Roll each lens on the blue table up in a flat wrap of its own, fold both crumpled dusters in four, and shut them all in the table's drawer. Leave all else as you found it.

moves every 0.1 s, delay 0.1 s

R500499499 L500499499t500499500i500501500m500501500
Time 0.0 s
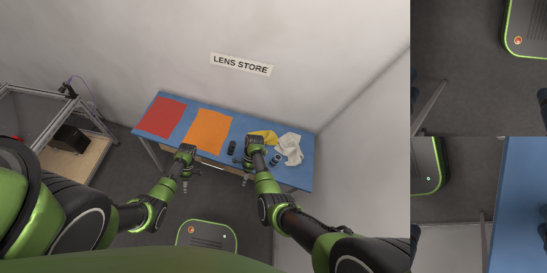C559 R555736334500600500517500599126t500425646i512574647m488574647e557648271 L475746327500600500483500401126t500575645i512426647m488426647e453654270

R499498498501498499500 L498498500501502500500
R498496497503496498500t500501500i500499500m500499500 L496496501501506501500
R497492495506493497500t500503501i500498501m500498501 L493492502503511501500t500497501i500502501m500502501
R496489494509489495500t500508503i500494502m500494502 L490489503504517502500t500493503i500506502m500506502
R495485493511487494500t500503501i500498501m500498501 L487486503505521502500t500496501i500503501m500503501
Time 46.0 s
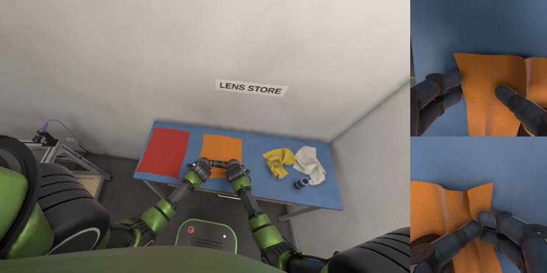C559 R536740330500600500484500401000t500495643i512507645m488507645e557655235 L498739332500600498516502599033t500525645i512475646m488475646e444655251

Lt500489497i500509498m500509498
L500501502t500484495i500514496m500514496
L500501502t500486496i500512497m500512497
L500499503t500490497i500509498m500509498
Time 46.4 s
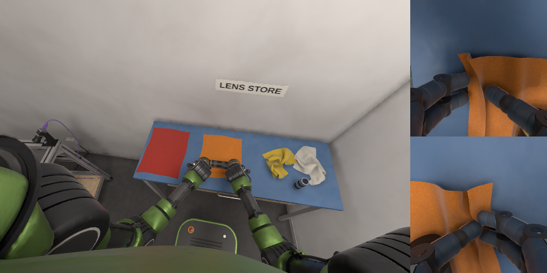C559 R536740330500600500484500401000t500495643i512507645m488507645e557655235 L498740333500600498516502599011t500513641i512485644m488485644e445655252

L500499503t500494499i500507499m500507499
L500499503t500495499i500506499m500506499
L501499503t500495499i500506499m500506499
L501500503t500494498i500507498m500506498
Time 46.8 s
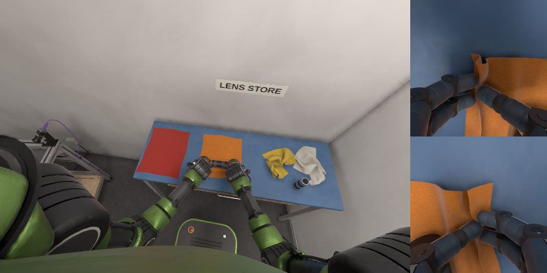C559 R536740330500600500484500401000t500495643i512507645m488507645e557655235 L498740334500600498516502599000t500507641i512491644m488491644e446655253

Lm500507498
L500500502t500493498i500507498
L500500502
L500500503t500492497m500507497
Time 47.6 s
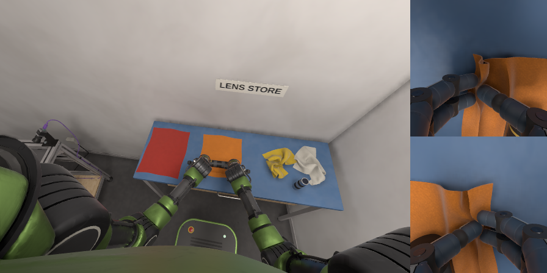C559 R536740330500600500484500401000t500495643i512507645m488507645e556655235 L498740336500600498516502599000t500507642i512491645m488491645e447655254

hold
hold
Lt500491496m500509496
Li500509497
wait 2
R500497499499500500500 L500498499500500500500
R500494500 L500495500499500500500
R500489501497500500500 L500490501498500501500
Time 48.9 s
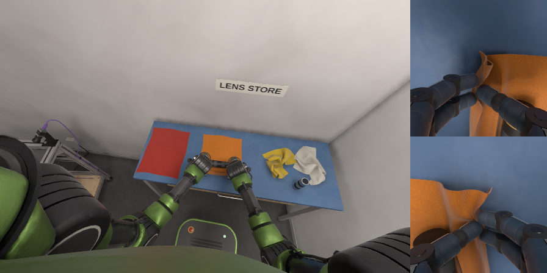C559 R536735331499600495484495401000t500495643i512507645m488507645e556655236 L498735337499600494516506599000t500506642i512491645m488492645e448655255

R501483508492501501500 L501484509493499501500m500510496
R502485510491502501500 L502485511492498502500
R502486513490502501500 L502486513491498502500
R503489514490502501500 L503488514490498502500
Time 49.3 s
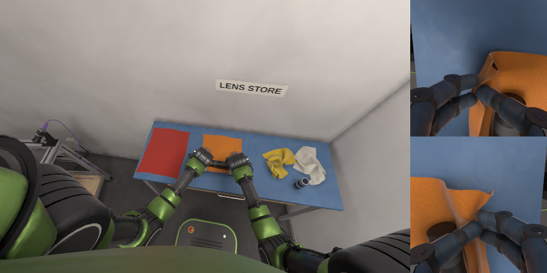C559 R537730334497599487483487402000t500495643i512507645m488507645e555655240 L499730340498599488515513598000t500506642i512492645m488492645e450655259

R503490516489502501500 L503490516489498502500
R503493517489502501500 L503493517489497502500
R503496518488503501500 L503496517488497503500
R503499518487504501500 L502498518487496503500
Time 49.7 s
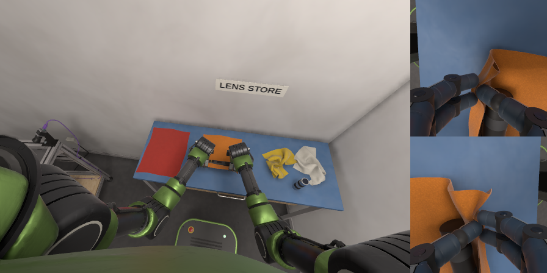C559 R537728338496597476481476405000t500495643i512507645m488507645e553654250 L500728344496597476512524596000t500506642i512492645m488492645e455654267

R503500518486504501500 L502500518487496504500
R503501518486504500500 L503500519487496504500
R503501518486504500500 L503501518487496504500
R502503518487504500500 L503502518487496504500
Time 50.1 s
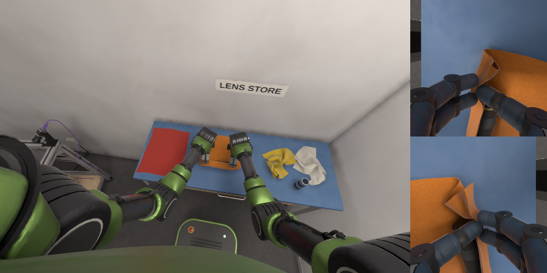C559 R538728343494592462478462410000t500495643i512507645m488507645e551651263 L500728350494592463507538592000t500506642i512492645m488492645e461651279

R503504517487504500500 L502504517488496504500
R502504514489504500500 L502504514490496503500
R502503510492503500500 L501503510492497503500
R501501505495502500500
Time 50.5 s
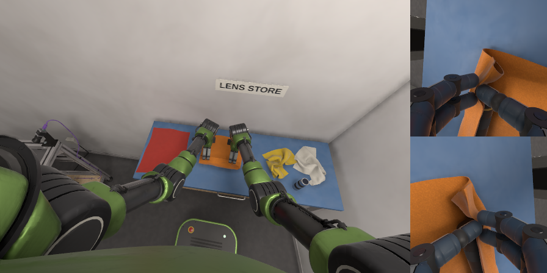C559 R539729348492586450474450418000t500495643i512507645m488507645e550644279 L501729355492587451501550587000t500506642i512492645m488492645e467645292

hold
L500499499
hold
hold
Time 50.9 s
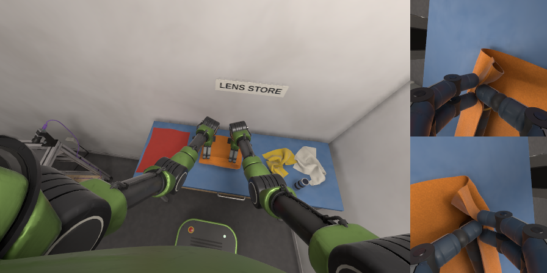C559 R539729349491585447473447419000t500495643i512507645m488507645e550641284 L501729355491585448499552585000t500506642i512492645m488492645e469642297

hold
hold
R500499499
Re500505499 Le500505500
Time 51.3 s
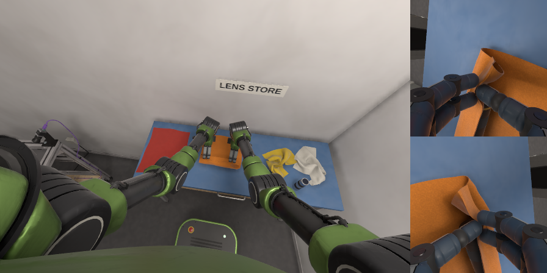C559 R539729349491585447473447419000t500495643i512507645m488507645e550641284 L501729356491585448500552585000t500506642i512492645m488492645e469642297

R500498498e501511497 Le499510498
Re501517495 Le498517497
Re501521494 L500498499e497521496
Re501525494 Le497524496
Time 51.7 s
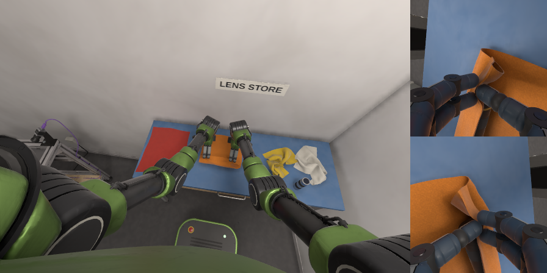C559 R539727349491585448473447419000t500495643i512507645m488507645e550642283 L501727356491585448500552585000t500506642i512492645m488492645e469642296

Re501527495 Le497527496
Re501529495 Le497529496
Re501530496 Le498530496
Re501531497 Le498530497
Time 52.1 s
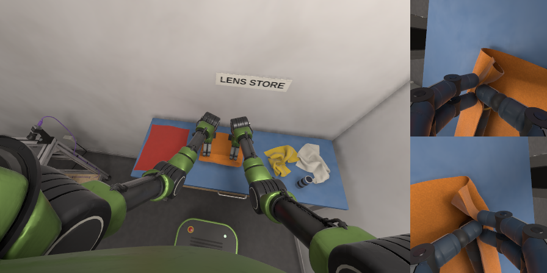C559 R539719349491585448473448419000t500495643i512507645m488507645e550643280 L501719356491585448500552585000t500506642i512492645m488492645e468643294

Re500530498 Le499530498
Re500530499 Le499530499
Re500528500 Le499528500
R500500499e500525500 Le500525501
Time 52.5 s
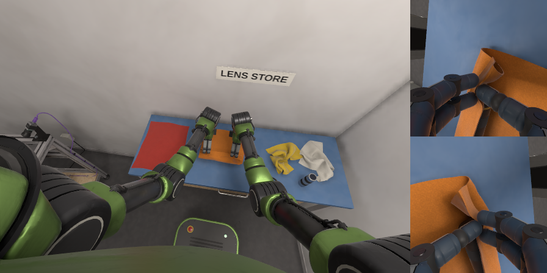C559 R539710349491585448473448419000t500495643i512507645m488507645e550643279 L501710356491585448500552585000t500506642i512492645m488492645e467644293

Re500521501 Le500521502
Re500517502 L500500499e500517502
Le501512502
R500500499
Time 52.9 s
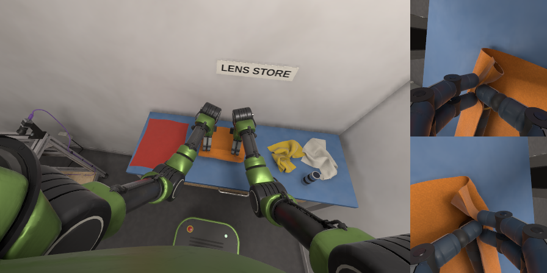C559 R539703349491585448473447419000t500495643i512507645m488507645e550644278 L501704356491585448500552585000t500506642i512492645m488492645e467644292

hold
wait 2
R500501501499500500500 L500501501499500500500
R500501503 L500501503498500500500
R500503506497501500500 L500503506496499501500
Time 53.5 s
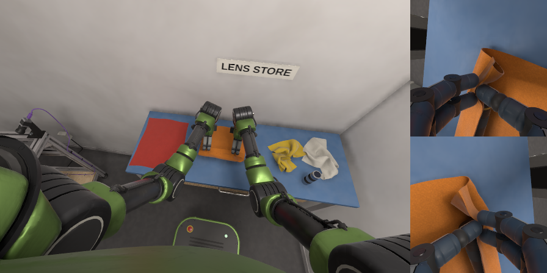C559 R539702349491585447473447420000t500495643i512507645m488507645e550645278 L501702356491585448500552585000t500506642i512492645m488492645e467645293

R500504509496501500500 L501504508495499501500
R500505510495501500500 L501505510495499501500
R501506510495501499500 L501506510495499501500
R501506510495501499500 L501506510496499502500
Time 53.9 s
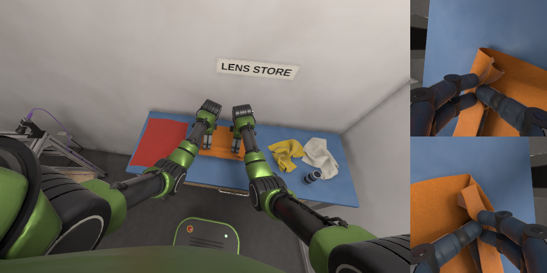C559 R539703352491582444472444422000t500495643i512507645m488507645e550642283 L502704358491582444498556583000t500506642i512492645m488492645e469642297

R501507508496502499500 L501507508496498502500
R501507506 L501506506
R501506504498501500500 L501505504498499501500
hold
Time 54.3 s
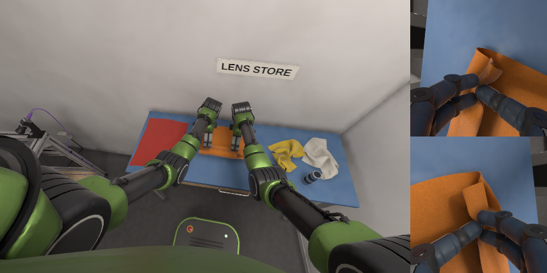C559 R540705355490580440471440425000t500495643i512507645m488507645e550638289 L502706361490579440496560580000t500506642i512492645m488492645e471638303

L500501500
hold
hold
hold
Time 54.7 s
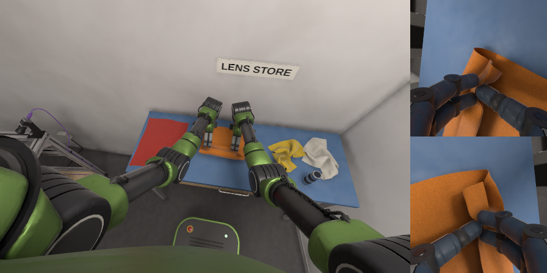C559 R540706356490579439471439426000t500495643i512507645m488507645e550637291 L502706362490579439496561579000t500506642i512492645m488492645e471637304

R500500500t500510495i500492497m500492497 L500500500i500509496m500508497
R500500501t500504498i500497499m500496499 L500500501t500492497i500508497
R500499502t500496501i500503501m500503501 L500500502t500496499i500505498m500505499
R500499502t500490503i500507502m500507502 L500500502t500504501i500498500m500498500
R501499502t500488503i500509502m500509502 L500499502t500509503i500494501m500493502
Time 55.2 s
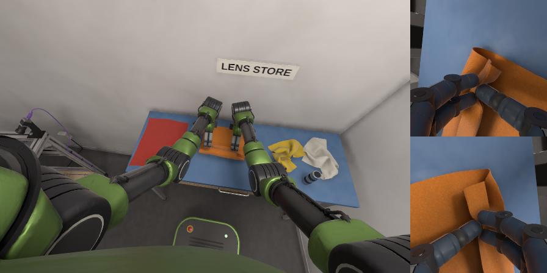C559 R540706356490579439471439426000t500493643i512508645m488508645e550636292 L502706362490579439496561579000t500507643i512492645m488492645e472636305

R501499502t500491502i500507501m500507501 L501499502t500510502i500493501m500492501
R501499502t500494500i500506500m500506500 L501499502t500510502i500492501m500491501
R500499502 L501499502t500505501m500495501
R500499502t500496500i500504500m500504500 L500499502t500505500i500495500m500495500
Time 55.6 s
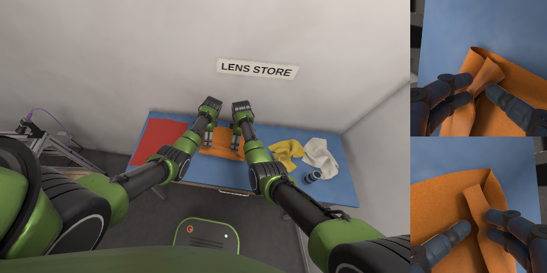C559 R540706357490579439471439426017t500482646i512516646m488516646e550635293 L502707363490579439496561579016t500517645i512484646m488484646e472636306

Rm500503500 L500499502t500503500
R500499501
hold
hold
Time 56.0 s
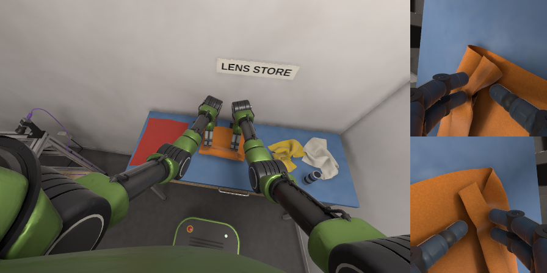C559 R540706358490579439471439426023t500479646i512519646m488519646e550635294 L503707364490579439496561579023t500521645i512481646m488481646e472635307

hold
R500498501501500500500i500501500m500501500 L500497501501500500500t500501500i500499500m500499500
R501495503503500499500t500498500i500502500m500502500 L501495504503500499500t500502500i500498500m500498500
R501491506505500499500 L501491506505500499500
R501488507507500499500 L501488507507500499500
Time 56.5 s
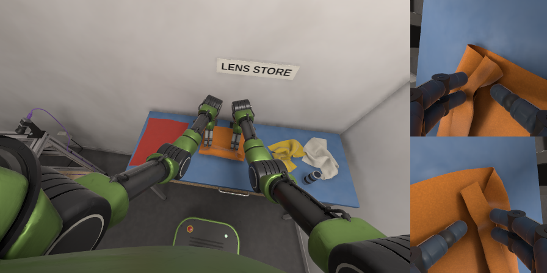C559 R540706359490580441470441425025t500478646i512521646m488521647e550634294 L503706365490580440496560580026t500522645i512479646m488479646e472635307

R501485505509499499500 L500485505509500498500i500499500
R500483502511499499500 L500483502511501497500
R500482499513498499500 L500482499513502497500
R500481497513498499500 L500481497513502497500
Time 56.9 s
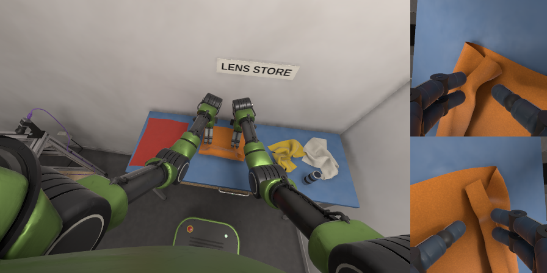C559 R540702361492585449470449419027t500477646i512521646m488521647e550637290 L503702367492585448497552585027t500523645i512478646m488478646e471638303

R500483497511498499500 L500484497511502498500
R500487498508499499500 L500487498508501498500
R500492499505499500500
L499496500
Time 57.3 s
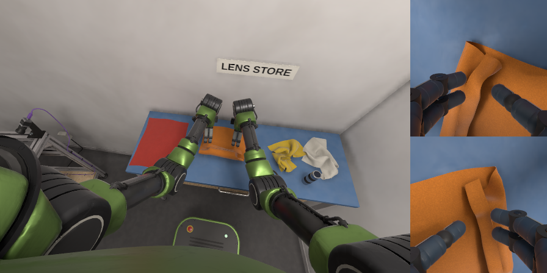C559 R541697361493591459471459413027t500477646i512521646m488522647e550642283 L503697367493591459500541591027t500523645i512478646m488478646e468642297

hold
hold
hold
R497498498503500499500t500499500i500502500m500501500 L495498498502499499500t500501500i500499500m500498500
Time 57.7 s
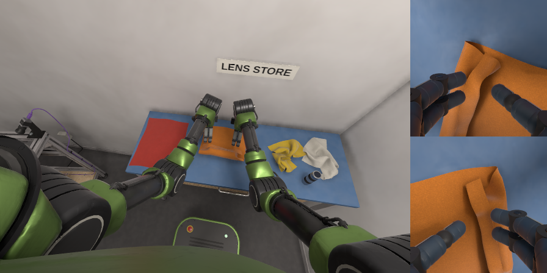C559 R541697361493591460472460413027t500477646i512521646m488522647e550643282 L503697367494591459500541591027t500523645i512478646m488478646e468643296

R494497497506499499500t500497500i500504500m500504500 L489497498503498497500t500504500i500496500m500496500
R490496496510499499500i500503500 L481496498506495495500
R486496494514498498500t500497500i500503500m500504500 L474495497508493493500t500504500i500496500m500496500
R484495493516497498500t500497500i500503500m500503500 L470495495509491492500t500504500i500496500m500496500
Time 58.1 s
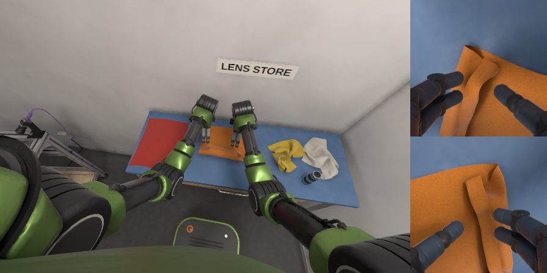C559 R539696361494594466472466410033t500474646i512524646m488525647e550644279 L500696367498593463499537593034t500526645i512475647m488475646e466645293

R483496491518497498500t500496500i500504500m500503500 L469495495510491492500t500504500i500496500m500496500
R483496491518497498500m500503500 L470496494510491492500t500504500i500496500m500496500
R483498490518497498500t500497500i500503500m500503500 L471498493510491492500t500504500i500496500m500496500
R482499488518497498500t500497500i500503500m500503500 L472500493510491492500i500496500m500496500
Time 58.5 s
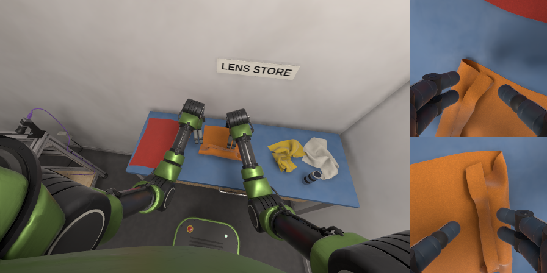C559 R534695359498599484475484405040t500471646i512528647m488528647e549649269 L491695366509596473493528596043t500531646i512471647m488471646e459649285

R482500486518497497500t500496500i500504500m500504500 L473501492510491492500t500504500i500496500m500496500
R480501483518497497500 L474503490510491491500
R479502481518496497500t500497500i500503500m500504500 L474505489510491491500t500504500i500496500m500496500
R480504480518496497500t500497500i500503500 L475506488510491491500t500503500
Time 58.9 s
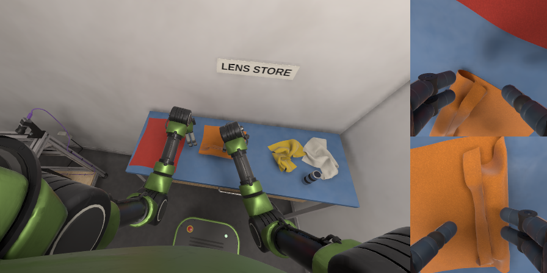C559 R528695356501600503477503403048t500467646i512532647m488532647e550653257 L483696364520597485486518597051t500535646i512467647m488467646e453653275

R481505480518496497500t500496500i500504500m500504500 L476507488510492492500t500504500i500496500m500496500
R484506482518496497500 L478508487510492492500i500497500m500497500
R487508485518496497500t500497500i500503500m500503500 L479509487510492492500t500504500i500496500m500496500
R491512490517497497500 L480510487510492491500t500504500i500496500m500496500
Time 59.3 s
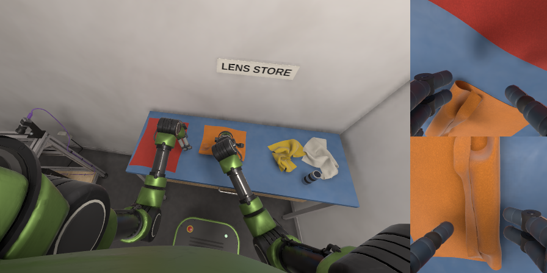C559 R522697350504597524482525405056t500463646i512536647m488536647e553655242 L475698361531595499477509597060t500539646i512462647m488462646e448655260

R495517495516498497500 L481510487509492491500t500504500i500496500m500496500
R498522500513498498500 L484509487508493492500t500504500i500496500m500496500
R500526503511499498500 L487508488507494493500t500504500i500496500m500496500
R500523505508499499500 L491506490505496495500
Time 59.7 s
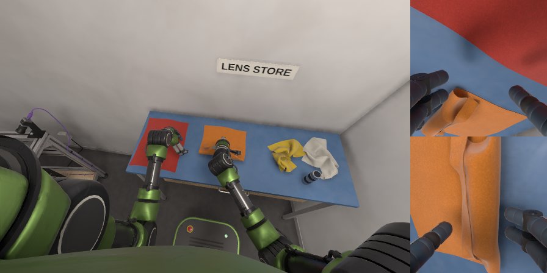C559 R521702350506592538485538409057t500462646i512537646m488537647e556655237 L470701358538592509471503596068t500543646i512458647m488458646e447655252

R501519504 L494505493504497497500t500501500
R501511503503500500500
R501506501
hold
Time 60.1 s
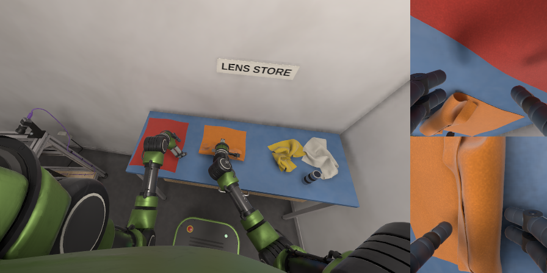C559 R521708352507590543486543411057t500462646i512537646m488537647e556655237 L468702356541590514468500595071t500545646i512456647m488456646e447655246

hold
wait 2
Rt500502500i500498500m500498500
R500500498t500506499i500496500m500496500
Rt500501500i500499500m500499500
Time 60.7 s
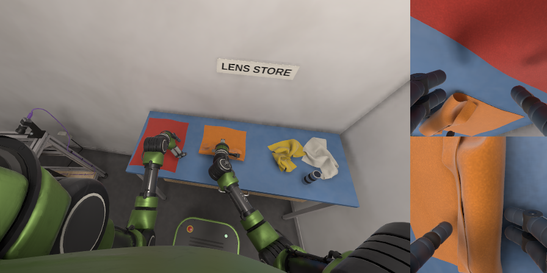C559 R521708352507590543486544411056t500463646i512536647m488536647e556655237 L468702356541590514468500595071t500545646i512456647m488456646e447655246

R500500497t500504500i500496500m500496500
R500500497t500503500
R500500497t500503500i500498500m500498500
R500500497t500506499i500495499m500495499
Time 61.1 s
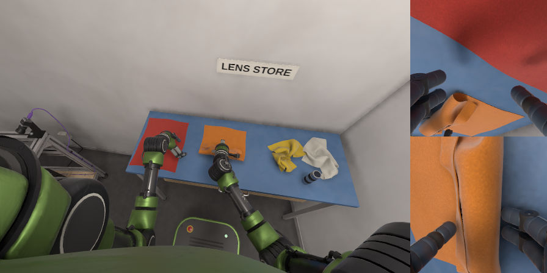C559 R521708351507590543486544411048t500467645i512532647m488532647e556655236 L468702356541590514468500595071t500545646i512456647m488456646e447655246

Rt500504500i500495500m500495500
R500500498t500501500i500499500m500499500
Rt500504500i500497500m500497500
Rt500509498i500493499m500493499
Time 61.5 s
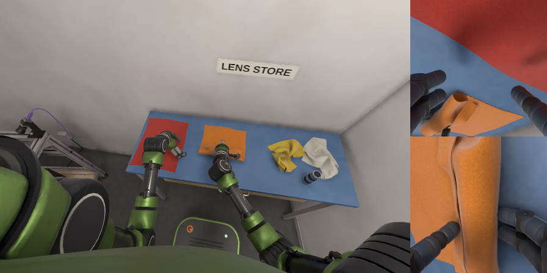C559 R521708351507590543486544411041t500471645i512529646m488529646e556655236 L468702356541590514468500595071t500545646i512456647m488456646e447655246

Rt500511497i500491498m500491498
Rt500511497i500491498m500492498
hold
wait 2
R501499501494500501500
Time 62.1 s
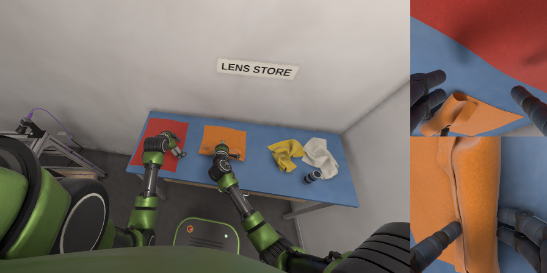C559 R521708351507590543485544411036t500473645i512528646m488527646e556655236 L468702356541590514468500595071t500545646i512456647m488456646e447655246

R501499503488500502500
R501498505482500503500
R501498505480500503500
R501497505479500503500
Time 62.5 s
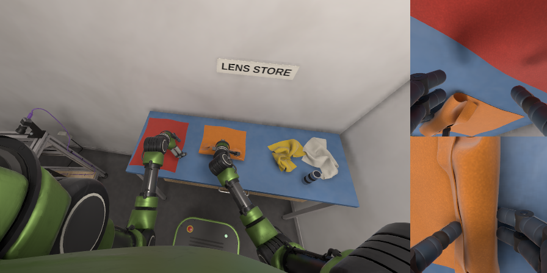C559 R521708352505595532484533407036t500473645i512528646m488527646e555655239 L468702357541590514468500595071t500545646i512456647m488456646e447655246

R501497505479500503500
R501498505479499503500
R501498504479499504500
R501499505479500504500
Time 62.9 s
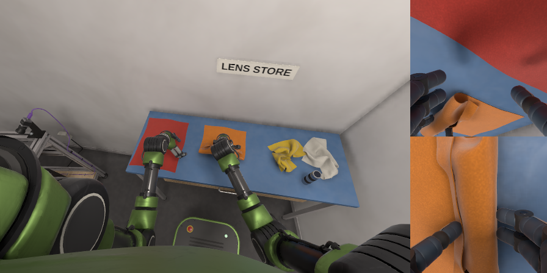C559 R522708353502599510484511402036t500474645i512527646m488527646e551654248 L468702356541590514468500595071t500545646i512456647m488456646e447655246

R501499505479500504500
R501500505479500503500
R501500505479500503500
R501500505479500503500
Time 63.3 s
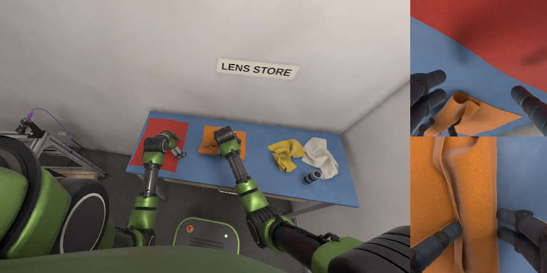C559 R522708354498599485484485402036t500474645i512527646m488527646e547651263 L468702356541590514468500595071t500545646i512456647m488456646e447655245

R501500505479500503500
R501500505479500504500
R501501505479500504500
R502501505479500504500
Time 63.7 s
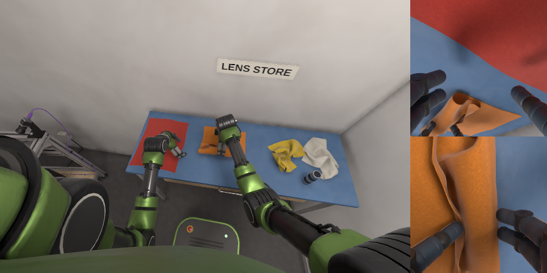C559 R522708355495594466485465407035t500475644i512528646m488528646e546647273 L468702356541590514468500595071t500545646i512456647m488456646e447655245

R502502505479500503500
R502501505479500503500
R501500504479500503500
R501499504480500503500i500491498
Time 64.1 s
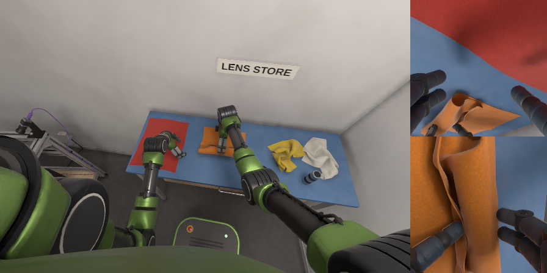C559 R522708357491583445487445418034t500476644i512528646m488528646e544639287 L468702356541590514468500595071t500545646i512456647m488456646e447655245

R501498503481500503500m500491498
R502498502486500502500
R501498499
Rt500507499i500493499m500493499
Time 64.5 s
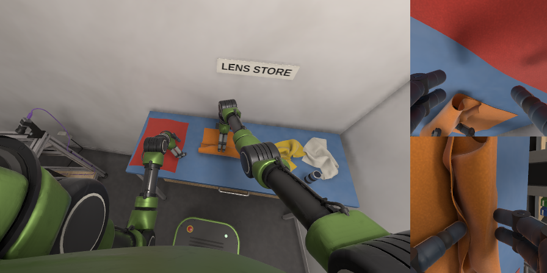C559 R522708358489571430489430430028t500479643i512524645m488524646e542624304 L468703356541590514468500595071t500545646i512456647m488456646e447655245

R500499497499500501500m500493499
Rt500506499m500493499
Rt500506499i500493499m500492499
R501500498t500506499i500493499
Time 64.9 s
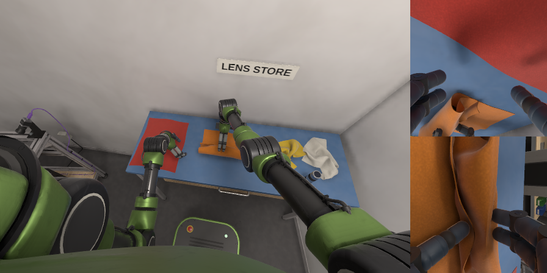C559 R522707358488570429489428431022t500482643i512521645m488522646e542621307 L468702356541590514468500595071t500545646i512456647m488456646e447655245

Rm500493499
Rt500506498i500493498m500493498
Rm500492498
Ri500493499
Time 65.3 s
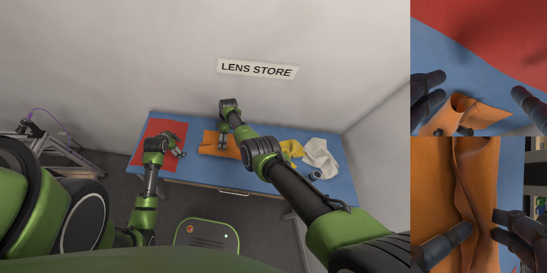C559 R522707358488569429489428431017t500486643i512520645m488520646e542620308 L468702356541590514468500595071t500545646i512456647m488456646e447655245

hold
hold
Rt500503500i500493498
hold
Rt500503500m500493498
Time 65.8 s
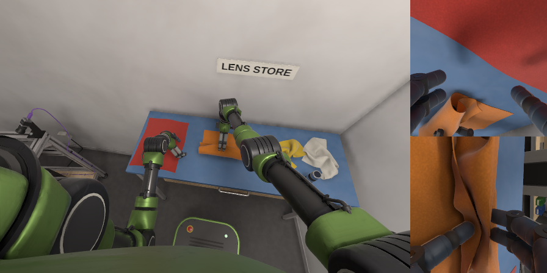C559 R522707358488569429489428431014t500487642i512519646m488519646e542620308 L468702356541590514468500595071t500545646i512456647m488456646e447655245

Ri500493498
Rt500504499
R501502498502500499500t500503499
R501502501506500499500t500497501i500498500m500498500
